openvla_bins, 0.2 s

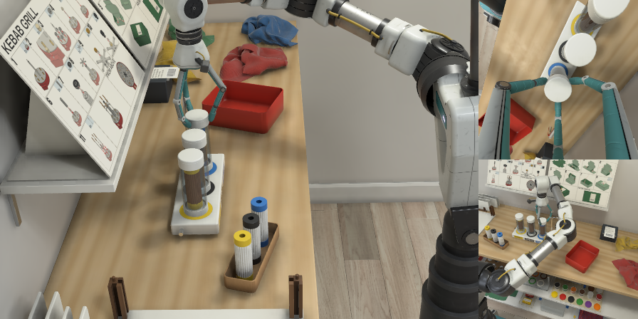R -103 -102 1740, 5 84 54, -100 0 8, 52, tips 0 -32 199, 27 17 199, -29 16 199. Base. Camera 1042, -5 -84 -54

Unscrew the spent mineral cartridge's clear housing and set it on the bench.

128 128 128 128 122 123 54 128 128 128 128 128 128 128 128 128 128 128 128
